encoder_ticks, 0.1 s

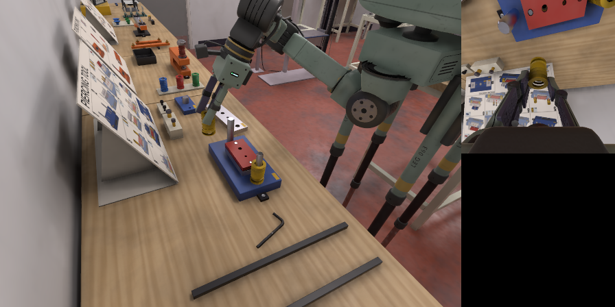R joints 72 107 -60 115 -84 96 60, 697 -87 173, 43 -10 -90, 22 98 0, 33. Torso joints 585. Base. Camera 870 406 477, -33 -69 -64, -91 41 3
2863,3268,1363,3355,1088,3137,2733,33,585,0,0,2048

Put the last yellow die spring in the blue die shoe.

2925,3262,1417,3389,1120,3171,2742,22,584,0,0,2048
